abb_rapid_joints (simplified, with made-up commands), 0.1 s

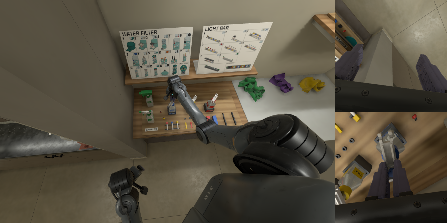R joints 16 7 23 74 3 -91 49, 487 -451 1071, 0 0 -100, 97 25 0, 12. L joints -10 7 -30 120 2 -107 29, 310 91 1149, 0 0 -100, 0 100 0, 94. Torso joints 774. Base. Head -50 65. Camera 199 -47 1886, 28 -33 -90, -77 -64 0
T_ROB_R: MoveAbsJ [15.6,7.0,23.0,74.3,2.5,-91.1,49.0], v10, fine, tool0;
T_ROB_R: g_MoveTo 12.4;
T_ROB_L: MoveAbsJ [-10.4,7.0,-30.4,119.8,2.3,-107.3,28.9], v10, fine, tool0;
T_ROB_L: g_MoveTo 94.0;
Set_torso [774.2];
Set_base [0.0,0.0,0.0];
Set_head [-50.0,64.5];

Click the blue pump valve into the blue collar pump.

T_ROB_R: MoveAbsJ [15.6,7.1,23.0,74.5,2.5,-91.5,49.0], v10, fine, tool0;
T_ROB_R: g_MoveTo 23.4;
T_ROB_L: MoveAbsJ [-10.4,7.0,-30.4,119.8,2.4,-107.3,28.9], v10, fine, tool0;
Set_base [0.0,-0.1,0.0];
